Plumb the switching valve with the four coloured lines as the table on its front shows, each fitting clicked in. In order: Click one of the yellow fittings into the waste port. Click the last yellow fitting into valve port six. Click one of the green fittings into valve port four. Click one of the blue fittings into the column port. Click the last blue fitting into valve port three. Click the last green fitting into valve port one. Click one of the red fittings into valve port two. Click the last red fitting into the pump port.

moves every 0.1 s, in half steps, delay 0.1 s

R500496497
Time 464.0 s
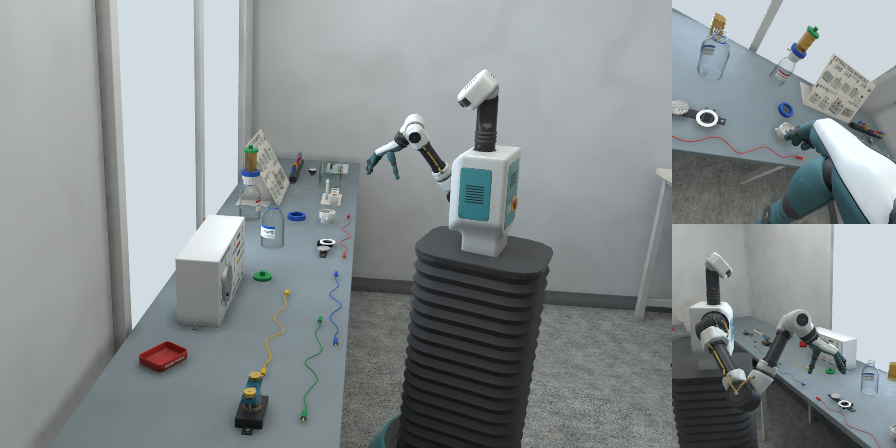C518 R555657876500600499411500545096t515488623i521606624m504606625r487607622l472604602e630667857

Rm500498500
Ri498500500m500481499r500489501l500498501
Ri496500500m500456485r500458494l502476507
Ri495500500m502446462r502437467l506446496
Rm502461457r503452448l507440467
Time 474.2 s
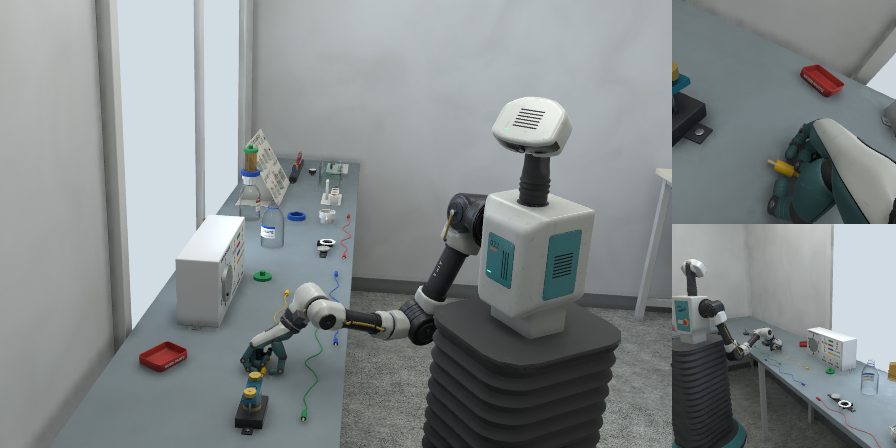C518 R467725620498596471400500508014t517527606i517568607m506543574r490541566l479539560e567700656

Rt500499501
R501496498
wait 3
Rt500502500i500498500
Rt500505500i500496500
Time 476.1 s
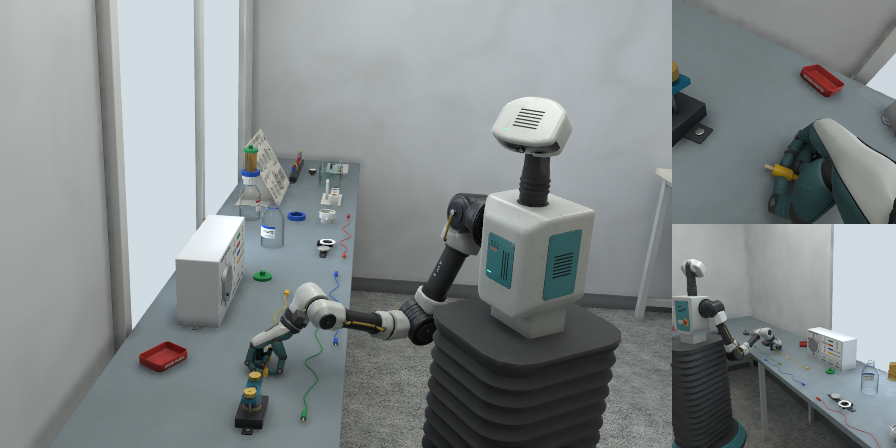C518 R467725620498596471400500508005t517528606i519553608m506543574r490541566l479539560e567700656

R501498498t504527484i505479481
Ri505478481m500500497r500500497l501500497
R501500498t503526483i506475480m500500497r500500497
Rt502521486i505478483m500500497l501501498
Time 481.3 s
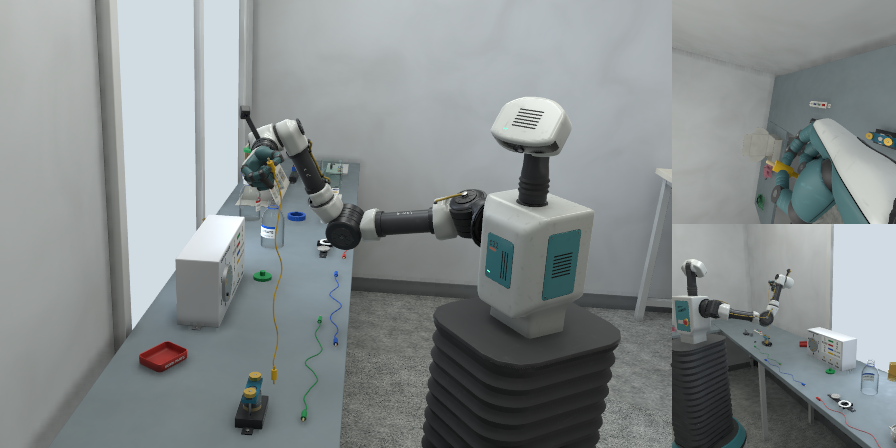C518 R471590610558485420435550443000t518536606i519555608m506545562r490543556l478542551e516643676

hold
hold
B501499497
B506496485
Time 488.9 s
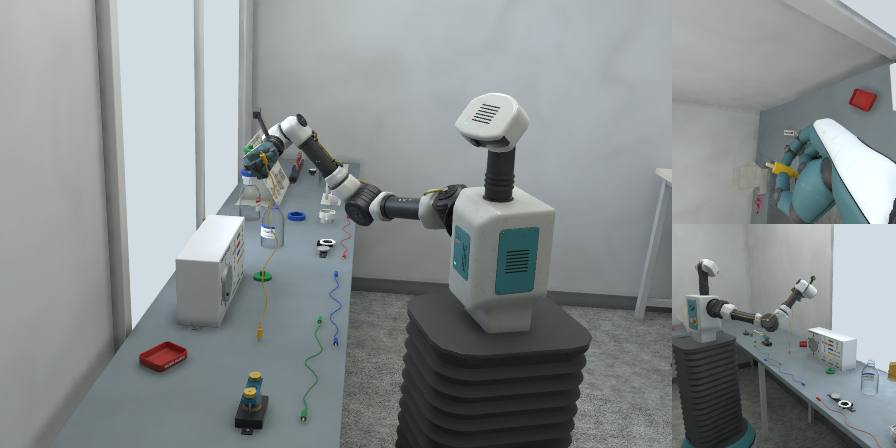C518 R460603682536485408423550461001t517534606i519555608m506545562r490543556l478542551e532639721

R495570551519510484500t502515490i504481486
R489584532524514480500t503517489i505479485
R484594515528516476500t503518488i505478484
R480598507532520474500t502520487i505477482
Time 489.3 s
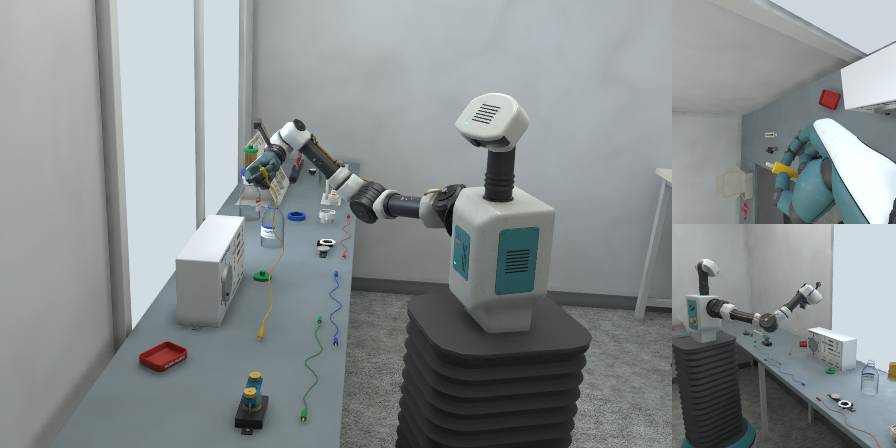C518 R459617692530492405426561472001t517534606i519554608m506545562r490543556l478542551e535640723

R480602503534520470500t503521485i506476480
R482602504536522472500t503524483i506474478
R486602509534522473500t504526480i507473475
R491598516535522476500t504527479i508472473
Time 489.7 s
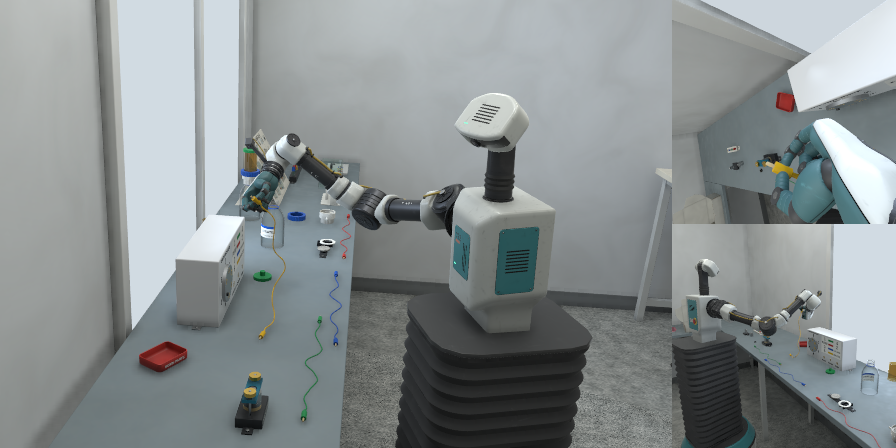C518 R453641694514512402439579501000t517534607i519555609m506545562r490543556l478542551e537646722

R499598522537522477500
R504598528539524477500
R508596530540526480500
R509592531540526480500
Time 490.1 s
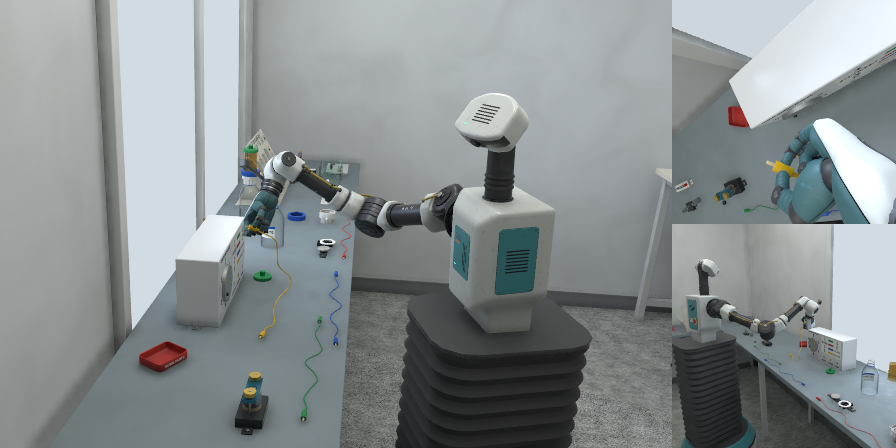C518 R452662699503535406455584530000t518535606i519555609m506545562r490543556l478542551e540652722

R514588532540524482500
R517584535540524482500
R520574540541524488500
R525568543543526489500
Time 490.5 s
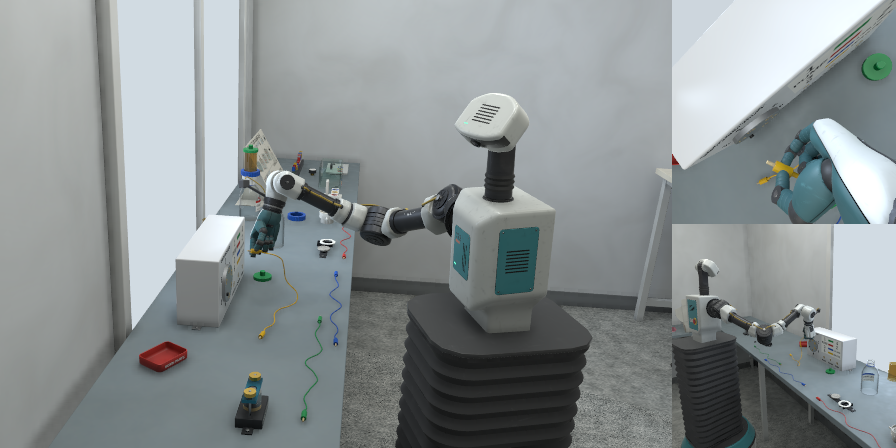C518 R453679706495556417470578555000t518535606i519555609m506545562r490543556l478542551e542657721

R530562544543526492500t503524481i507471474
R531558542543524492500t502521485i506474479r500500499l500500499
R531550542545524496500t501517488i505477482m500501499r500501498l500501499
R534544542546522499500t501513491i504480486
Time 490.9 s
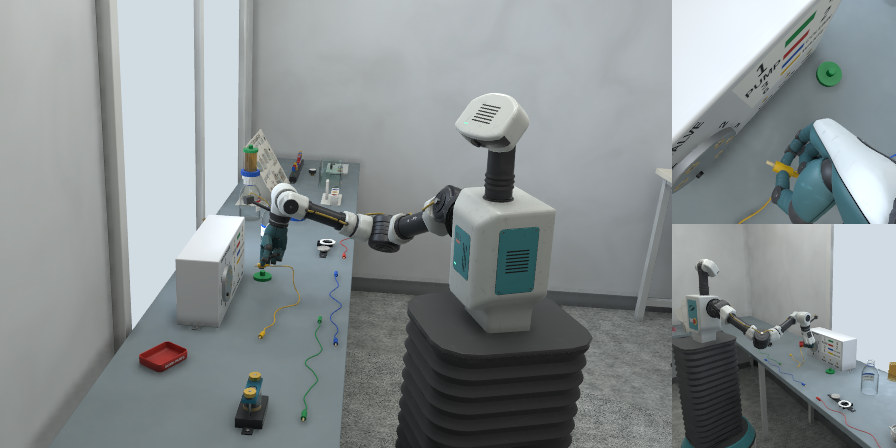C518 R458694716486578439486560579000t518535606i519555609m506545562r490543556l478542551e548663721

R535534540543522502500t501515489i504479484r500501500
R535530540542520503500t502517488i505478483r500500501l501499501
R522532534539518504500t502519487i505477482m500499501
R506540526532514504500t502520486i505476480
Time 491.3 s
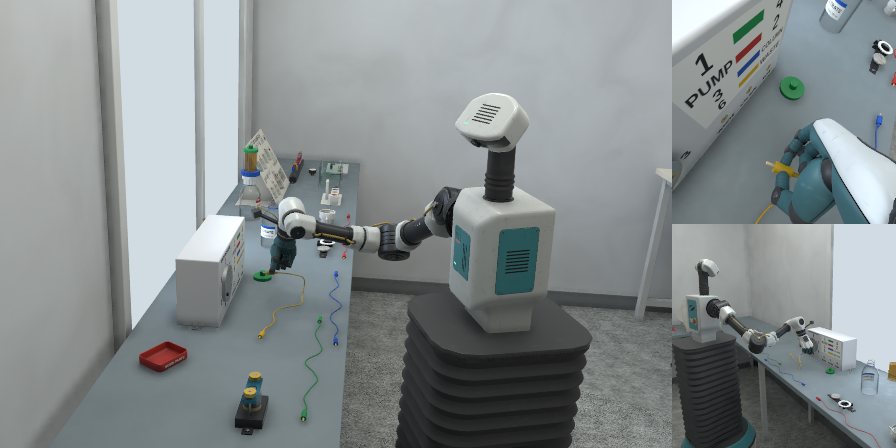C518 R464703725478592467500533594001t517535606i519555609m506546562r490544555l478543550e554669720

R485546517520510503500t503523483i507474477
R473544510512504501500t503526480i507472474
R472536504t504527479i508471473
R479524502
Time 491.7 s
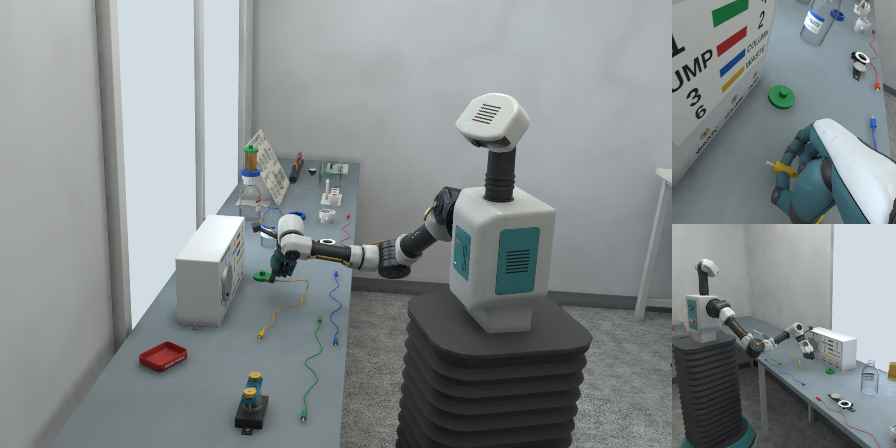C518 R462712730475595484506518598000t517535606i519555609m506545562r490544556l478542551e553679710

R490510500t503525481i507472474
Rt502521485i506474479m500501499r500500499l500501499
Rt501517488i505477482m500501498r500501498
Rt501513491i504480486l500501499
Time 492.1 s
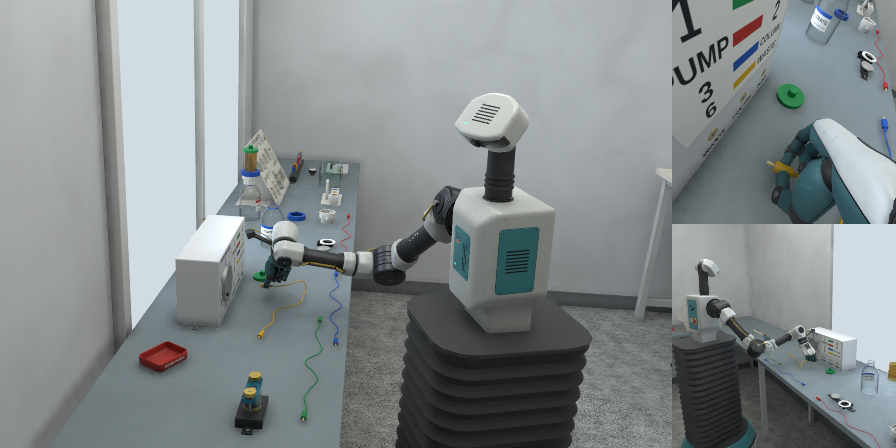C518 R459715731475596484506517598000t517535606i519555609m506546562r490544555l478542550e550681705

R501496498t501511493i504483488
Rm500500501r500500501l500499501
hold
hold
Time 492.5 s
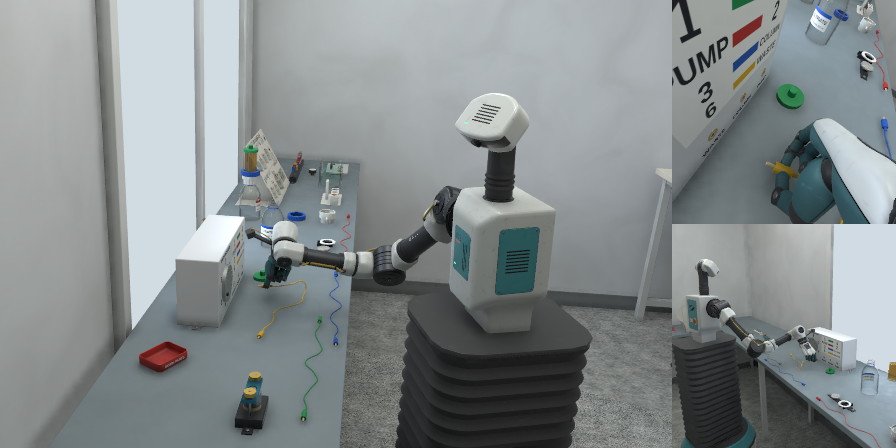C518 R459715731475596484506517598001t517534607i519555609m506546561r490544554l478543550e550681705

hold
R494496498500502500500
R483496500502504501500
R467496501500504503500
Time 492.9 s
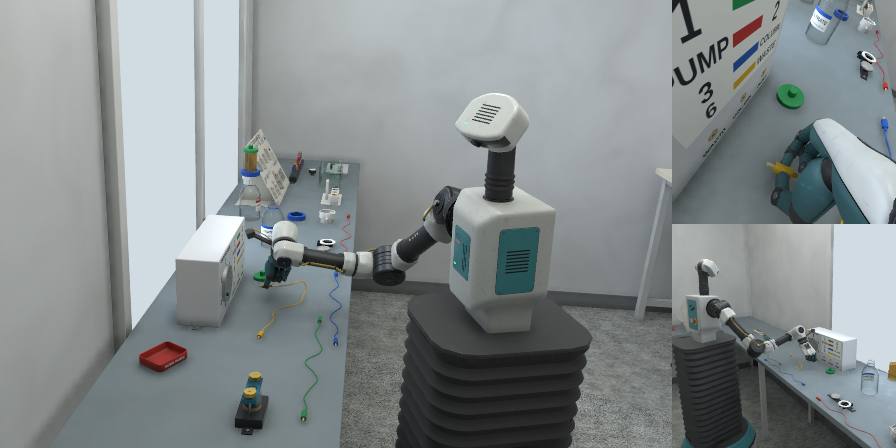C518 R458715731475596485506517598001t517534607i519555609m506546562r490544555l477542550e548681703

R456498503500506503500
R452498502500506503500
R454498501502506504500t501514491i504482487m500499501r500499500l501500500
R467496501t501515490i504481486
